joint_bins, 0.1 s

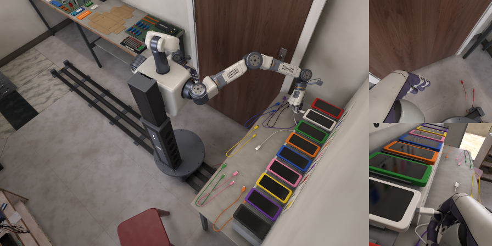R joints 103 22 126 51 8 80 -31, 407 -709 892, -8 -43 -90, -99 16 1, 0, tips 16 43 106, 19 51 108, 7 45 62, -10 43 55, -22 42 51. L joints 14 27 -26 126 51 -96 53, 364 64 785, -50 -44 -74, -86 21 46, 96, tips 15 12 123, 21 -106 124, 4 -106 125, -13 -107 122, -28 -104 102. Torso joints 609. Base. Camera -589 -728 2104, 39 39 -84, 59 -80 -10

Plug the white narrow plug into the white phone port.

127 129 128 126 128 129 128 0 128 128 128 128 128 128 128 128 128 128 128 128 128 128 128 128 128 128 128 128 128 128 255 128 128 128 128 128 128 128 128 128 128 128 128 128 128 128 128 128 128 128
